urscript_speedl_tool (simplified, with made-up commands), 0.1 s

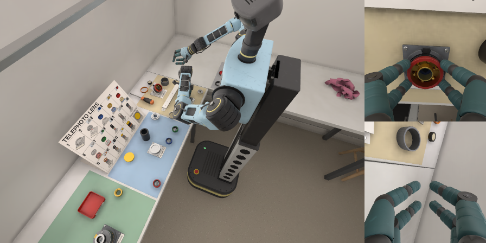R -47 777 1048, -72 67 20, -68 -73 1, 13, tips 19 -15 131, 19 14 131, -19 14 131, -19 -14 131. L 20 900 806, -1 100 -1, 34 1 94, 44, tips 19 30 131, 19 -30 131, -19 -30 131, -19 30 131. Base. Camera 937, 0 83 56, 100 0 0

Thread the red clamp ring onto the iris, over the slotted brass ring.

right: speedl(in_tool([0.000, 0.000, 0.000, 0.00, 0.00, 0.00]), a=5)
right: rq_move(226)
right: set_thumb([0.000, 0.000, 0.000])
right: set_index([0.000, 0.000, 0.000])
right: set_middle([0.000, 0.000, 0.000])
right: set_ring([0.000, 0.000, 0.000])
left: speedl(in_tool([0.004, -0.003, 0.000, -0.03, -0.02, 1.31]), a=5)
left: rq_move(187)
left: set_thumb([0.000, 0.000, 0.000])
left: set_index([0.000, 0.000, 0.000])
left: set_middle([0.000, 0.000, 0.000])
left: set_ring([0.000, 0.000, 0.000])
set_base([0.000, 0.000, 0.00])
